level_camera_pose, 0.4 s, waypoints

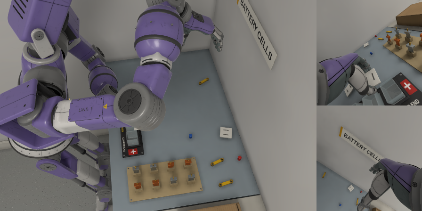R 99 633 674, 1 100 0, 99 -1 14, 96, tips 15 -12 123, 21 106 124, 4 106 125, -13 107 122. L -121 1076 669, 1 100 0, -100 1 -8, 47, tips 15 -15 124, 23 -77 125, 7 -78 125, -11 -43 56. Base. Camera 1179, -3 82 58, 100 4 0
R525658418501600500599499514096t500500500i500500500m500500500r500500500 L470769417501600500400501492047t500500500i500500500m500500500r500500500 B500500500

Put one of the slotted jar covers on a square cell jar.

R525658418500600500599500514096 L460770408501600500401501486032t501483497i499508499m500508498
